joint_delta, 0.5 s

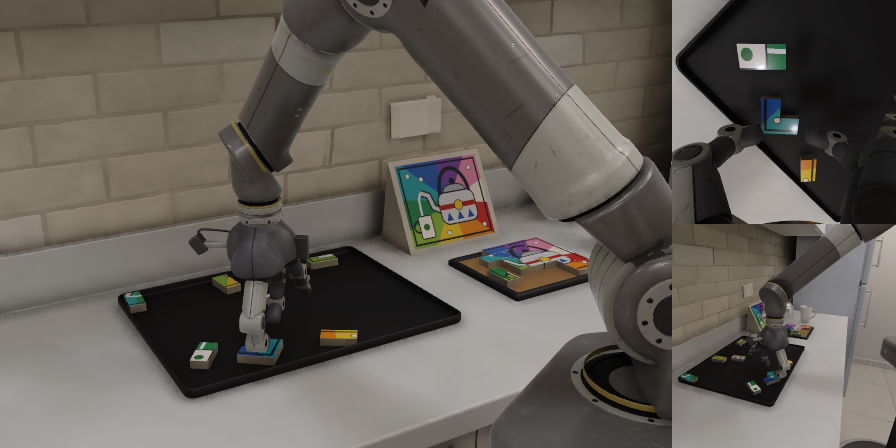R joints -27 36 -39 106 13 55 24, 593 -40 40, 1 -4 -100, 45 -89 4, 51, tips 0 -38 160, 30 124 157, 0 36 163, -30 125 157. Torso joints 771. Base. Camera -93 733 562, 55 -76 -33, -81 -58 -1

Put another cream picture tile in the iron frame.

R497506504495507501510501t500500500i500500500m500500500r500500500 B500500500
